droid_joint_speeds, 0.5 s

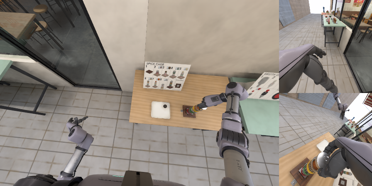R joints 30 35 56 61 -110 -119, 440 -485 245, 1 0 -100, -27 96 -1, 50, tips 15 13 124, 23 79 126, 5 79 125, -12 43 56, -28 40 50. L joints -41 24 114 -29 -65 146, 259 477 229, 57 6 -82, 24 -97 9, 96, tips 15 12 123, 26 -105 124, 5 -106 125, -16 -106 122, -40 -102 103. Torso joints 705. Base. Camera 216 5 992, 36 3 -93, 9 -100 0

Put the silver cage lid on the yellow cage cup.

[0.04, -0.04, -0.07, -0.07, -0.02, -0.08, 0.63, 0.000, 0.000, 0.000, 0.000, 0.000, 0.000, 0.000, 0.000, 0.000, 0.000, 0.000, 0.000, 0.000, 0.000, 0.000, 0.00, 0.00, 0.00, 0.00, 0.00, 0.00, 0.00, 0.000, 0.000, 0.000, 0.000, 0.000, 0.000, 0.000, 0.000, 0.000, 0.000, 0.000, 0.000, 0.000, 0.000, 0.000, 0.000, 0.000, 0.000, 0.000]
